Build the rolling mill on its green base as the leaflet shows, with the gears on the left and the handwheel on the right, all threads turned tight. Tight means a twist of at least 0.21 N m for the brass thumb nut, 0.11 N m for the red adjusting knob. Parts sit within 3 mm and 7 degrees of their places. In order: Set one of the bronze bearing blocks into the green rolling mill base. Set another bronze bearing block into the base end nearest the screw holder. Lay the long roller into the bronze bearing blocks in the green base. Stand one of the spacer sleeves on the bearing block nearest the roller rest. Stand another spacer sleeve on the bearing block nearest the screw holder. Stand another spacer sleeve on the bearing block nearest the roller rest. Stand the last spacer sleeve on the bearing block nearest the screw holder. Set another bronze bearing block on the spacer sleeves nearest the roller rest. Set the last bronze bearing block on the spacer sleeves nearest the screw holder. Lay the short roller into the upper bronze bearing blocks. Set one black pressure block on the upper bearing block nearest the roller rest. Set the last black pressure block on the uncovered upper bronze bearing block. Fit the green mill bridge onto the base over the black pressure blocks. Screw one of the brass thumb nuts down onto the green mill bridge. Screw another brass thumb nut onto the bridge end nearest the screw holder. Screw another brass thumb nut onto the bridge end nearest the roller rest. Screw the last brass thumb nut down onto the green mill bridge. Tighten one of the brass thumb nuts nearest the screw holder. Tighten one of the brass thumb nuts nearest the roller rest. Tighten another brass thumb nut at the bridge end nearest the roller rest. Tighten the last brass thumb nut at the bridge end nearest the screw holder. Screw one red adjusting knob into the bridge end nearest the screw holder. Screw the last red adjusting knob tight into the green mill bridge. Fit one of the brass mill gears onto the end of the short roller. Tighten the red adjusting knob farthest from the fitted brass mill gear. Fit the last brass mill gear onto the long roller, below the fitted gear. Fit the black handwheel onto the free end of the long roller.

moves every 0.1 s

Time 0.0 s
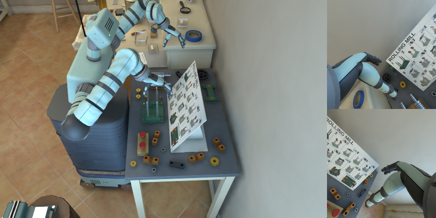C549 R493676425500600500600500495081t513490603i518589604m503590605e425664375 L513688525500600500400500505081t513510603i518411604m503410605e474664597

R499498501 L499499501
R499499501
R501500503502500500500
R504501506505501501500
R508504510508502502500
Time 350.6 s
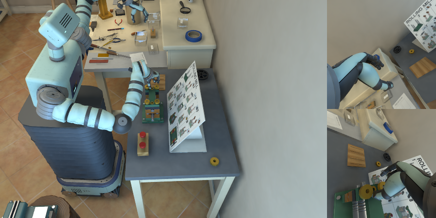C549 R486736501500600500572500570034t509508604i513572605m506536559e452714417 L465682577500600500401500486048t513491604i517431606m504430605e384666613

R485498496t501489499
R485499503t503493500m500500502
R488499509t504497500
R494498513t504501501m500500501
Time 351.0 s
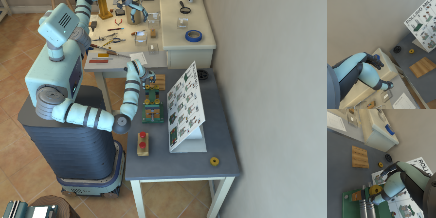C549 R480736504500600500572500570044t511498603i513572605m505536562e452715417 L465682578500600500401500486048t513491604i517431606m504430605e384666613

R502498513t503504501
R509499510t501506501
R513499504t499509501
R515499497t496512501
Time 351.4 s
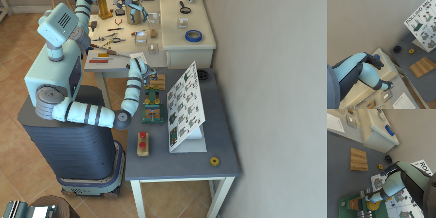C549 R483736508500600500572500570044t522498604i513572605m505536562e453714422 L465682578500600500401500486048t513491604i517431606m504430605e384666613

R513499488t494512500
R509499482t490511500
R501500480t485505500
R491500483t486496501
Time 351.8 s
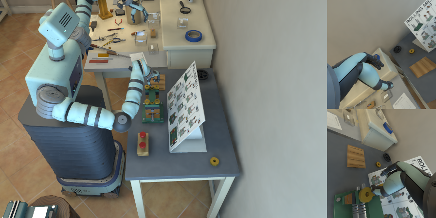C549 R486735502500600500572500569020t517522603i513572605m505536562e452714418 L465682578500600500401500486048t513491604i517431606m504430605e385666613

R484500491t486489501
R482500500t491483501
R485500509t497483500
R491499515t503486500
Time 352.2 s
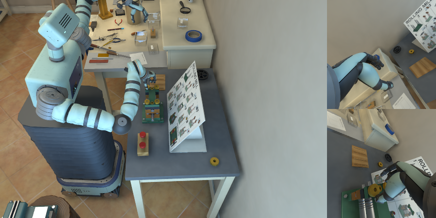C549 R481736503500600499571500570039t498503602i513572605m505536562e452714416 L465682577500600500401500486048t513491604i517431606m504430605e384666613

R500498515t507493501
R507498513t512500502e500502515
R512498508t515507503
R514499503t518513503
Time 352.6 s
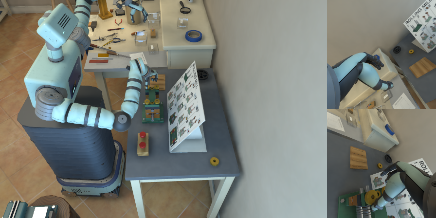C549 R484736505500600499571500570052t500490601i513572605m505536562e452714421 L465682576500600501401500486048t513491604i517431606m504430605e384666613

R511499497t519518503
R505499492t520519502
R495499489t517513500
R488498489t514509500
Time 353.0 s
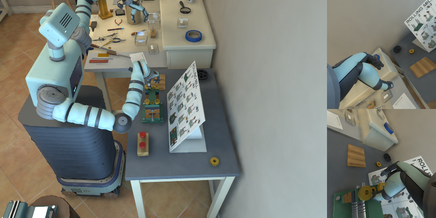C549 R486736502500600499571500570030t512512603i513572605m505536562e452715417 L465682578500600500401500486048t513491604i517431606m504430605e384666613

R483498494t512503500
R481499502t512496500
R483499511t513491501
R487499517t517489501
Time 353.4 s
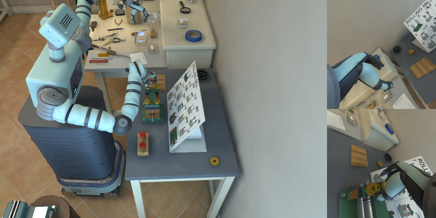C549 R482736501501600499571500570031t504511603i513572605m505536562e452715416 L466682577500600501401500486048t513491604i517431606m504430605e384666613

R494498519t521494501
R504498518t520504501
R514499509t508508500
R517500498t494504501
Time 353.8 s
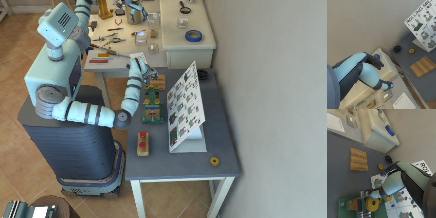C549 R483736508500600499571501570037t524505604i513572605m505536562e452714422 L464682578500600500401500486048t513491604i517431606m504430605e384666613

R512499487t490501500
R503498482t493499500
R495498482t491494500
R488499485t489489500
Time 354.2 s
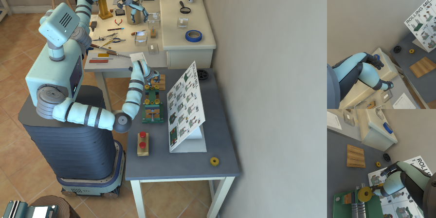C549 R486735502500600500572500569023t515519604i513572605m505536562e452714417 L465682578500600500401500486048t513491604i517431606m504430605e384666613

R483499493t491483500
R481499500t496481500
R487499502t502485499
Rt504493500
